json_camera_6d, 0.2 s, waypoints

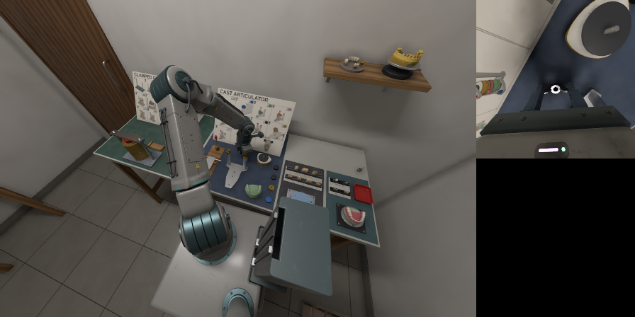R 31 -14 899, -1 60 80, 37 75 -56, 48. Base. Head -74 54. Camera 734, 0 -59 -80
{"arm": {"position": [0.031, -0.014, 0.899], "rotation": [0.931, -0.290, 0.223, 0.366, 0.747, -0.555], "gripper": 0.048}, "base": [0.000, 0.000, 0.000], "head": [-1.283, 0.934]}

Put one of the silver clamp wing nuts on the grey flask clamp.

{"arm": {"position": [0.031, -0.035, 0.871], "rotation": [0.931, -0.290, 0.222, 0.365, 0.748, -0.554], "gripper": 0.038}, "base": [0.000, 0.000, 0.000], "head": [-1.283, 0.934]}
